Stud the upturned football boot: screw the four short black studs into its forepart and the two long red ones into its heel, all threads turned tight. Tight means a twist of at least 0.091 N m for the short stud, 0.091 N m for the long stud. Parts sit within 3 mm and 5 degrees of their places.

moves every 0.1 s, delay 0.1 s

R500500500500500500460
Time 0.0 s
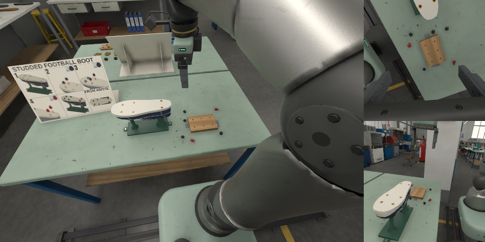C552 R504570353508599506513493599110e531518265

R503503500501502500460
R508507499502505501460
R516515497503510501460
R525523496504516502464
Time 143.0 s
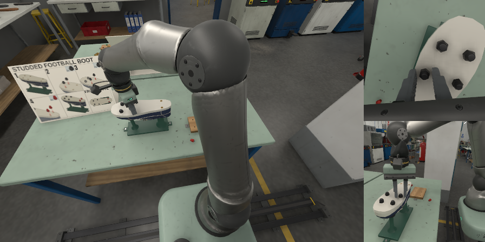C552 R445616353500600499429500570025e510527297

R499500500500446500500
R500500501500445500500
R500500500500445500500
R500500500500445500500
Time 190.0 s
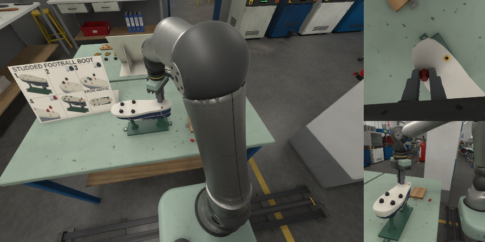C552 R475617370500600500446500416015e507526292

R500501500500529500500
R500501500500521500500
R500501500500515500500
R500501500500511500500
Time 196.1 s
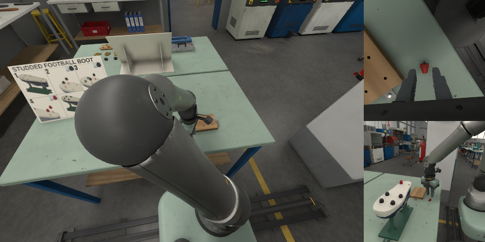C552 R513648338517598494465500407026e484532275

R500503500
R500507500
R500512500
R500517500500501501500
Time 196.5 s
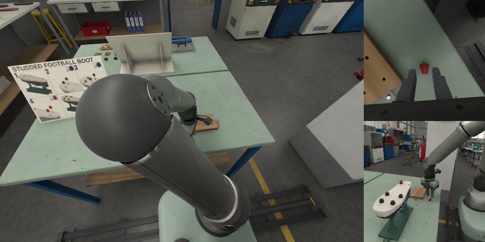C552 R513651339517598494465500406026e482533277

R500518500
R500516500
R500511500
R500505500
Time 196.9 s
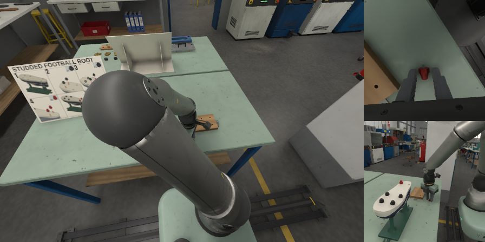C552 R513658339516599494464500407026e480536282

R500502500
hold
hold
R500500500500500500474
hold
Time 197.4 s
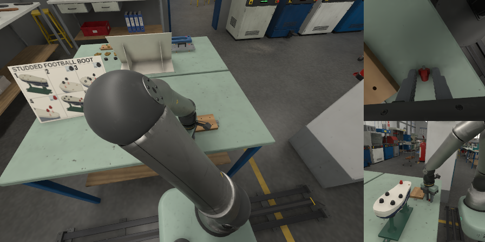C552 R513658339516599494464500407025e480536283

hold
hold
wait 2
R500495500
R500488500500499500500
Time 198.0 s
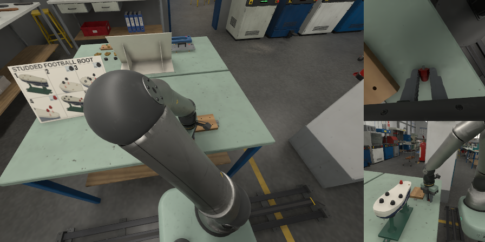C552 R513657338516599494464500407017e481535282

R499480501500495501500
R498475501499489501500
R496473502498480502500
R494472504498471503500
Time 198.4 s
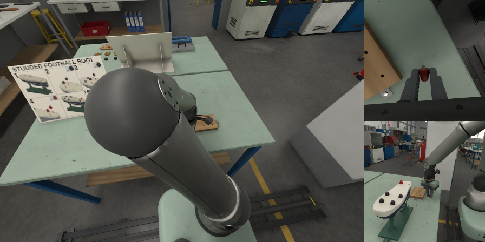C552 R512647339515599495481498402017e489529275

R493474505499462504500
R492477505499455504500
R491479506499451503500
R491480506500453502500
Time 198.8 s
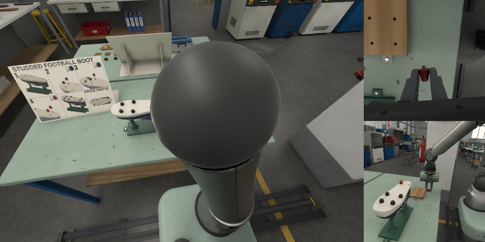C552 R508635342509600503553498415017e511521270

R493484504500463502500e576492512
R495489503500474501500
R497491503501479500500
R496491502501480500500
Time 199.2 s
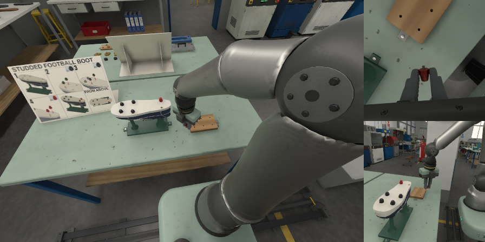C552 R506630343506600507581499441017e538519275

R495489503501475500500
R493484505502463500500e542508510
R492480506503455499500e549512513
R492479506504452498500e545514515
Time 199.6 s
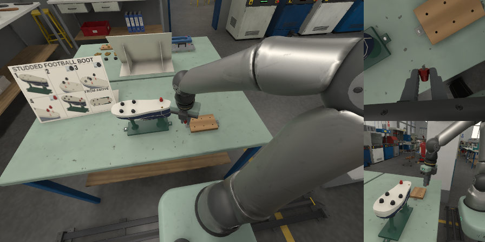C552 R502622345501599513600499499017e555523279

R490479505505451497500e540516516
R490479506506451496500e536517517
R490480506506452495500e532519519
R491479506507452494500e528520521
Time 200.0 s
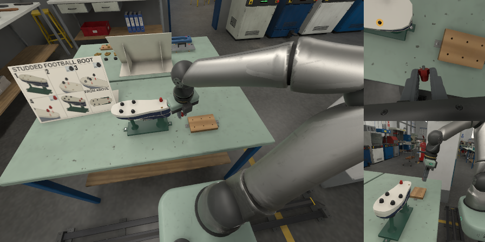C552 R498614348496598520580491560017e572530287

R491479506508452493500e525520521
R490480506509453492500e520519521
R490483506511455490500e514516519
R490487506514459488500e507511514
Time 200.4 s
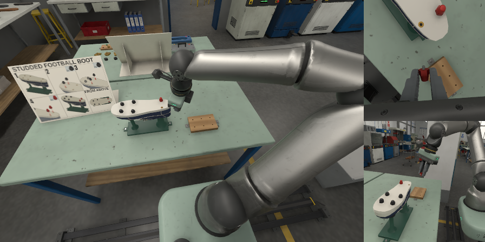C552 R494605350491595528519474595017e581539295

R490492506517465486500e500504508
R489497507520470484500e492495502
R489500507522474482500e485488496
R488502507523477480500e478483492
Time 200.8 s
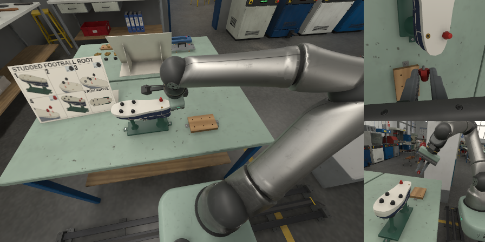C552 R490603353495586551466450580017e578537297

R488504507523479479500e472481490
R489505507522481477500e465478487
R489504507522482475500e457476483
R489504507522484474500e447475478
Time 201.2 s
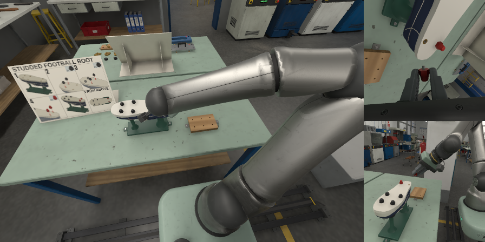C552 R485605357502564577427449545017e562528291

R490504506520487475500e442477474
R492502504515491480500
R494502503511494484500e454489476
R495502503509495486500e450492469
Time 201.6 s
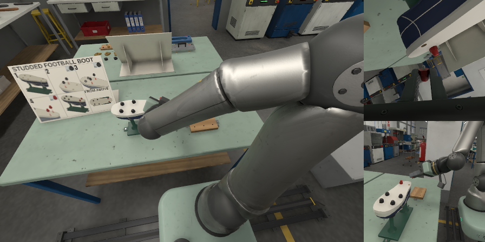C552 R481607359507542590408468522017e538520281

R494501503509496486500
R494501503510496485500e428503445
R494502503510496484500e431512455
R495503504509497485500e442515471
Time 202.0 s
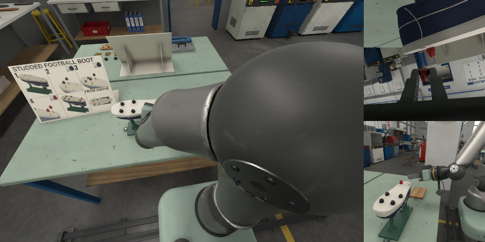C552 R479607361509527596402487512017e509521259

R495502502508498488500e461513487
R497502502505499491500e479508498
hold
hold
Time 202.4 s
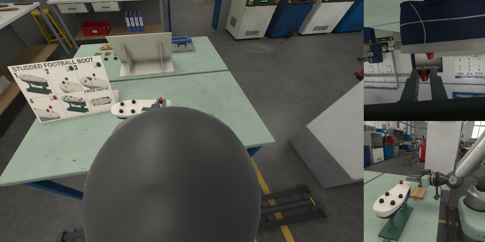C552 R477608361510518598400500510017e497525256

hold
R500503499
R499506499e492503502
R499509499501500500500e487505501
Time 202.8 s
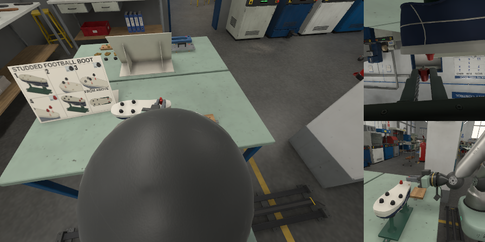C552 R477609361510518598400500510017e496526257

R499510499e484507498
R499509499
R500507500
R500505500
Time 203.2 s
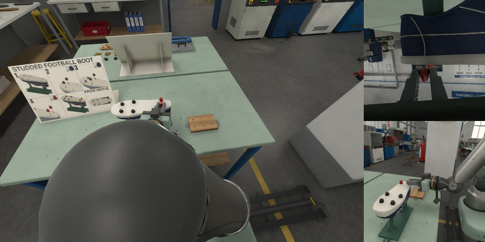C552 R477613361510517598400500510017e490529256

R500504500
hold
R500501500
hold
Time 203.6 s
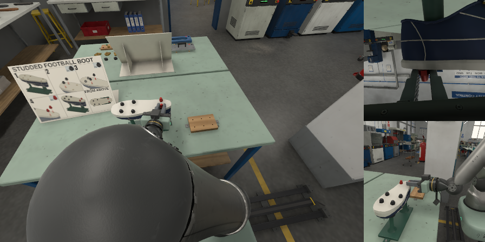C552 R477614361510517598400500510017e488529256

hold
R500500500500500500510
R500500499499500500500
R500499499496500500500
R500498499493500500500
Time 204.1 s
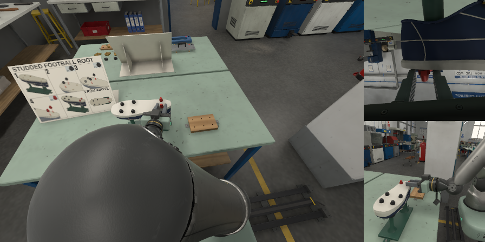C552 R477614361510518598400500510027e491528256

R500498498487500501500
R500499497481500501500
R501499498476499501500
R499500499473499500500
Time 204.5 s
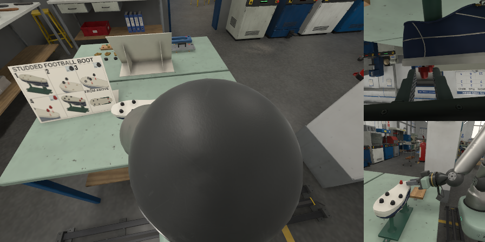C552 R477614360509540591400501510027e515520265

R500501500471498500500
R499501500471497499500
R501500500475497499500e518501511
R499500499479497500500
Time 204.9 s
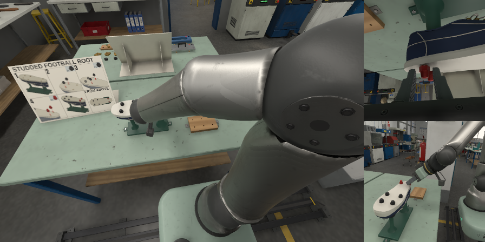C552 R477614360507574567400504506027e530519273

R500501499481497500500e500501507
R499500500483496500500e508502518
R499501500483495500500
R501502500483496500500
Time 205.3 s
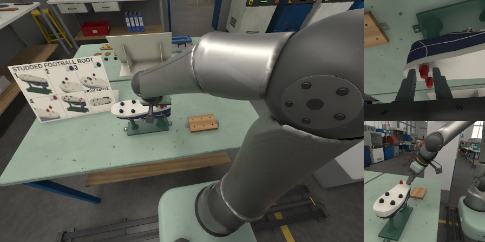C552 R476613360504590544400505499027e535520282

R501503500482494499500
R501503500479489499500
R501504501478486499500
R500504500482483499500
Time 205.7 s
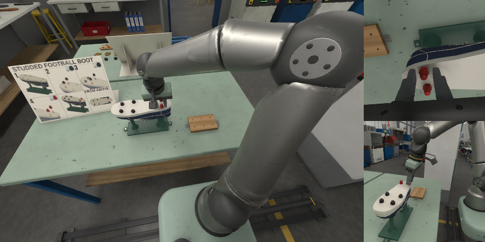C552 R477615359501599516401503485027e548529304

R499503499488483500500
R500501500494485500500
R500501500498489500500
hold
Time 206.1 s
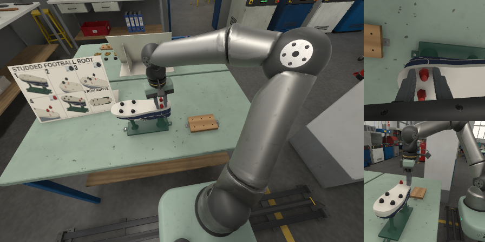C552 R476616359500600500408500462027e552535314

R500500500
hold
hold
R500500500500500500473
hold
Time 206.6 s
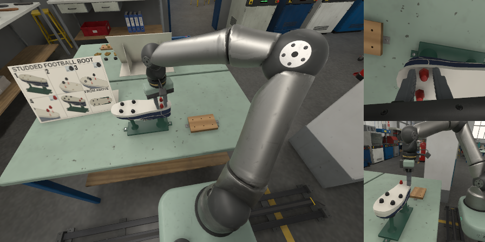C552 R476616359500600500409500460027e552536314

hold
hold
R500500500500504500500
R500500500500515500500
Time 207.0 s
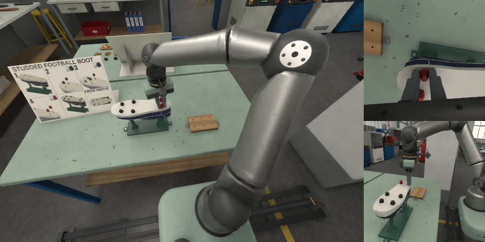C552 R477616359500600500408500460015e552535314

R500500500500528500500
R500500500500541500500
R500500500500550500500e481485481
R500500500500553500500
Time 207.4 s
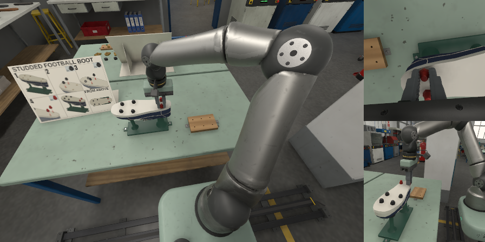C552 R477616359500600500400500509015e546530308

R500500500500553500500e480489482
R500500500500554500500
R500500500500554500500
R500500500500553500500e496498497
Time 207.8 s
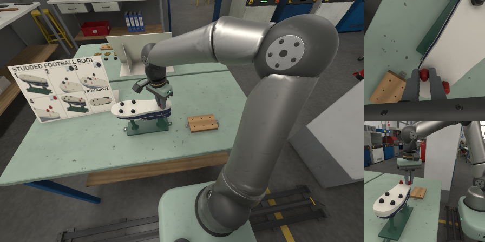C552 R477616360500600501439499579015e539526301

R500500500500553500500e500500501
R500500500500553500500e500500501
R500500500500554500500e500500501
R500500500500554500500e500501501
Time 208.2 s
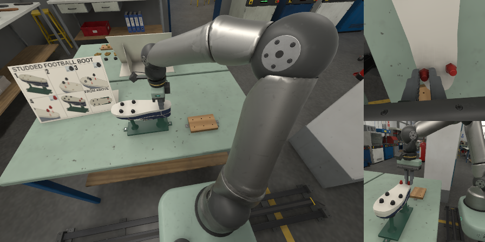C552 R477616359500600501515499599015e539526301

R500500500500554500500e501501502
R500500500500554500500e501501501
R500500500500553500500e500500500
R500500500500553500500e500500500
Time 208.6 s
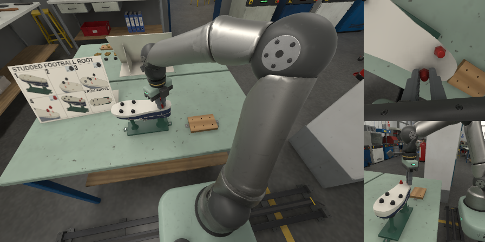C552 R477616359501600500582499557015e539527302

R500500500500554500500e501500500
R500500500500554500500e500499499
R500500500500553501500e499499499
R500500500500554500500e500500499
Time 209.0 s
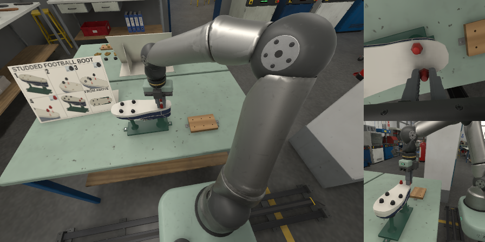C552 R477616359500600500598500479015e539527302

R500500500500554500500e501500500
R500500500500554500500e500499499
R500500500500554500500e499499499
R500500500500553500500e500500499
